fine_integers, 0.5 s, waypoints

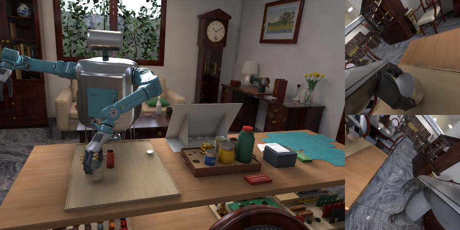R 468 -360 1093, 0 0 -100, 98 18 0, 67, tips 16 6 124, 24 87 125, 7 88 126. L 686 227 901, 0 0 -100, -100 9 0, 65, tips 15 -8 125, 24 -89 125, 6 -88 125. Base. Camera 1508 661 1391, -95 -15 -28, -17 98 6
46841,-35996,109317,-20153,-24056,16,6659,1552,594,12442,2387,8726,12533,661,8781,12576,68602,22743,90123,-21238,23140,3,6483,1477,-848,12456,2439,-8855,12549,647,-8808,12523,0,0,0

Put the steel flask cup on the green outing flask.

46831,-36091,109208,-20107,-24180,66,6713,1556,503,12440,2382,8680,12530,658,8797,12578,68602,22743,90523,-21232,23158,23,4987,1701,-4239,11847,2294,-7089,12450,631,-7040,12233,-236,499,72
